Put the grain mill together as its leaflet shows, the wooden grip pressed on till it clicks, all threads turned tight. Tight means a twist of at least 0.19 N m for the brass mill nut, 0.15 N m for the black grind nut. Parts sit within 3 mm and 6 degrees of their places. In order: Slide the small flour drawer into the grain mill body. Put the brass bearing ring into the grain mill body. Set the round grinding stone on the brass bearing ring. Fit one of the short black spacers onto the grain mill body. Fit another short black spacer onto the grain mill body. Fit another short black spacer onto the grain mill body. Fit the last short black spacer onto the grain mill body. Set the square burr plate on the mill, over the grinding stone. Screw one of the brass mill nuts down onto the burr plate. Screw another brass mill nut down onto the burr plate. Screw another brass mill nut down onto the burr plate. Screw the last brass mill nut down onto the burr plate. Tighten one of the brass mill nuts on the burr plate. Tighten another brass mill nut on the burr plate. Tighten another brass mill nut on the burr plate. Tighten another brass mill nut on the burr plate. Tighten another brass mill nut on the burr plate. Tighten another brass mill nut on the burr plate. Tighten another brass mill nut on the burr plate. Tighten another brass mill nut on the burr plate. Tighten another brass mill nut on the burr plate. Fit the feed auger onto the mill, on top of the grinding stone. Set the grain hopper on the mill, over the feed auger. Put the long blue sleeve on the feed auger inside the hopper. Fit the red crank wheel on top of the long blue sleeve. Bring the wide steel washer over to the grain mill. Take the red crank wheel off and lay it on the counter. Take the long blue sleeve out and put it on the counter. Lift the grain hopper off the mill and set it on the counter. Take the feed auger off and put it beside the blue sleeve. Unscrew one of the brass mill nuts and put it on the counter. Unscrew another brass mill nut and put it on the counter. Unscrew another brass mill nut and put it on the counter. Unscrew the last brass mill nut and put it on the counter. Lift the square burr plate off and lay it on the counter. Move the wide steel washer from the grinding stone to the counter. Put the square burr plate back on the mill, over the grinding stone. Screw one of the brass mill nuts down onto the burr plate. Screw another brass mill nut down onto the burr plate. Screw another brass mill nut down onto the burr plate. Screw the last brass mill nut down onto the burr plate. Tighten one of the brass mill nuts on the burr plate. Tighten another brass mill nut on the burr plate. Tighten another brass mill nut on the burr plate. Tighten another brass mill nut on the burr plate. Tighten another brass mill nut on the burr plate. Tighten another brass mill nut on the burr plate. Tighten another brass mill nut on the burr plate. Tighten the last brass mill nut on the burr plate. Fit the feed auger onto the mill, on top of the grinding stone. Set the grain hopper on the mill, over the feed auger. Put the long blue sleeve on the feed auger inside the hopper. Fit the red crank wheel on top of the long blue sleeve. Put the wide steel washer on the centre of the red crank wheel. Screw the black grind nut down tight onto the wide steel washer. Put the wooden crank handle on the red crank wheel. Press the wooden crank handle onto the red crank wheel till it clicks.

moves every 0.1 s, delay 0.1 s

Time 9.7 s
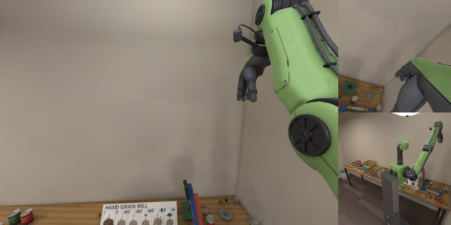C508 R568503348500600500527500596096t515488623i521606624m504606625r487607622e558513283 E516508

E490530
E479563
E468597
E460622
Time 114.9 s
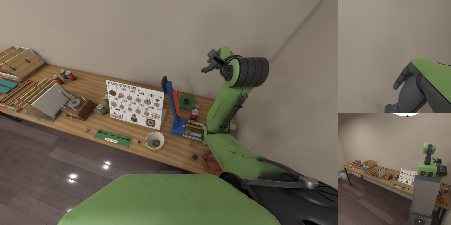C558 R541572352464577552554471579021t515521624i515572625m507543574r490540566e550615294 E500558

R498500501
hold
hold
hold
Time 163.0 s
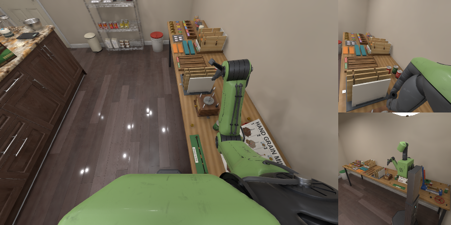C558 R564607371482594530559486579004t515532624i516558626m506545563r490543555e565619285 E500558

R509553510491501500500
R509553507491501500500
R508553504492501500500
R506554501494500500500
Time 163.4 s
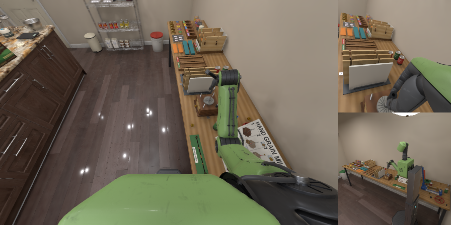C558 R567627373482597519560496580004t515532624i516558626m506545563r490543555e565621282 E500558

R505554500496499500500
R503552500498498500500
R501549500500498500500
R500541499500498500500
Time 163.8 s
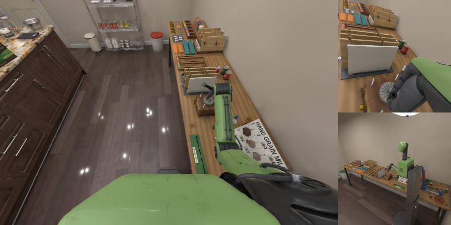C558 R568650373482597513559500581004t515532624i516558626m506545563r490543555e564624277 E500558

R500531499500498500500
R500517500
hold
hold
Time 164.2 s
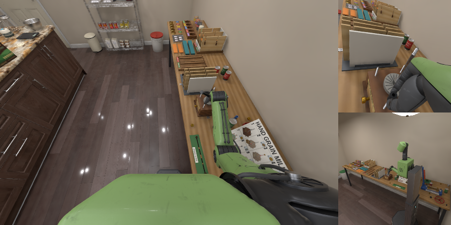C558 R568661373481597512557500582004t515532624i516558626m506545563r490543555e563626273 E500558

R500499499
R500500499
R501504501
R501509503
R501510502
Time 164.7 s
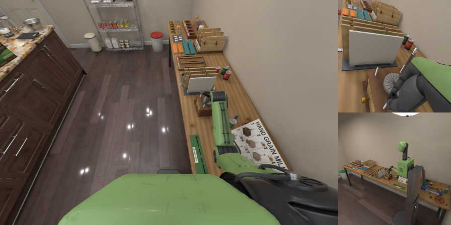C558 R569662373481597513557500582004t515532624i516558626m506545563r490543555e563626273 E500558

R500510501500499500500
R500509500
R500508500
R500505499
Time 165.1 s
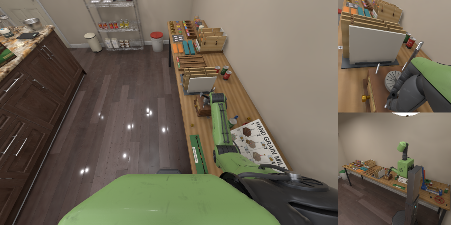C558 R569666374481597512556500583004t515532624i516558626m506545563r490543555e563626273 E500558

hold
R500500500
hold
R500501500
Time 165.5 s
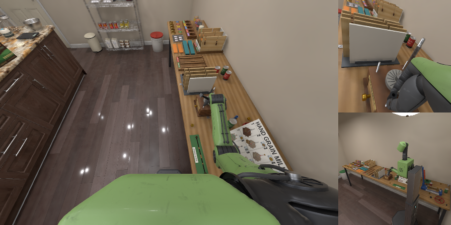C558 R569667374481597512556500583004t515532624i516558626m506545563r490543555e563626273 E500558

R500510500500499500500
R500519500
R500522500500499500500
R500519500501499500500
